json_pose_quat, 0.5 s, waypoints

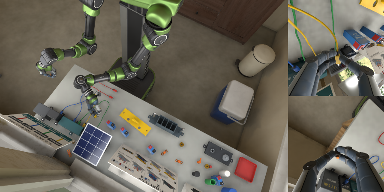R 530 -307 888, 3 2 -100, -65 76 -1, 4, tips 0 -10 146, 12 11 146, -12 12 147. L 586 107 863, 46 47 -76, -8 87 49, 6, tips 0 16 144, 12 -7 146, -12 -6 147. Base. Camera 781 481 2175, -34 -12 -93, -52 85 8
{"right": {"position": [0.530, -0.307, 0.888], "rotation": [0.016, -0.346, 0.938, 0.003], "gripper": 0.004, "thumb": [0.000, -0.010, 0.146], "index": [0.012, 0.011, 0.146], "middle": [-0.012, 0.012, 0.147]}, "left": {"position": [0.586, 0.107, 0.863], "rotation": [0.239, 0.021, 0.937, 0.256], "gripper": 0.006, "thumb": [0.000, 0.016, 0.144], "index": [0.012, -0.007, 0.146], "middle": [-0.012, -0.006, 0.147]}, "base": [0.000, 0.000, 0.000]}

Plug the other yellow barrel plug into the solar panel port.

{"right": {"position": [0.529, -0.307, 0.888], "rotation": [0.015, -0.346, 0.938, 0.003], "gripper": 0.000, "thumb": [0.000, -0.004, 0.144], "index": [0.012, 0.008, 0.145], "middle": [-0.012, 0.004, 0.144]}, "left": {"position": [0.643, 0.180, 0.832], "rotation": [0.132, 0.004, 0.929, 0.347], "gripper": 0.000, "thumb": [0.000, -0.005, 0.134], "index": [0.012, 0.010, 0.137], "middle": [-0.012, 0.015, 0.137]}}
